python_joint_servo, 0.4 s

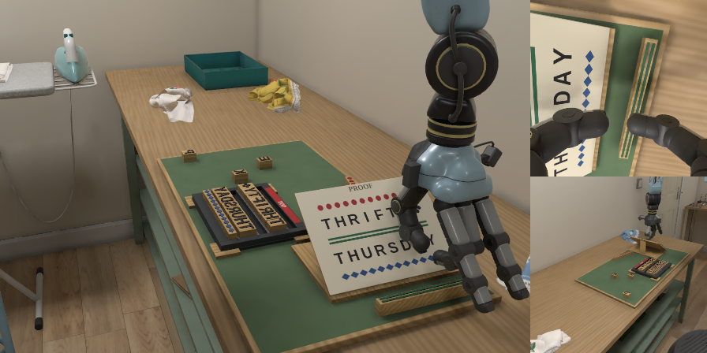R joints -7 73 -8 94 26 14 43, 693 1 74, -1 -2 -100, 44 -90 1, 17, tips 0 -22 158, 30 122 159, 0 18 160, -30 123 158. Torso joints 843. Camera 452 -630 484, 0 91 -41, 100 0 1
arm.servo_j([-0.116, 1.275, -0.134, 1.649, 0.458, 0.251, 0.751])
arm.gripper.move(0.017)
arm.move_thumb(0.000, -0.022, 0.158)
arm.move_index(0.030, 0.122, 0.159)
arm.move_middle(0.000, 0.018, 0.160)
arm.move_ring(-0.030, 0.123, 0.158)
torso.move(0.843)

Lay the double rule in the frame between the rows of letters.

arm.servo_j([-0.099, 1.318, -0.154, 1.564, 0.500, 0.293, 0.813])
arm.gripper.move(0.016)
arm.move_thumb(0.000, -0.021, 0.158)
arm.move_index(0.030, 0.126, 0.156)
arm.move_middle(0.000, 0.018, 0.159)
arm.move_ring(-0.030, 0.125, 0.157)
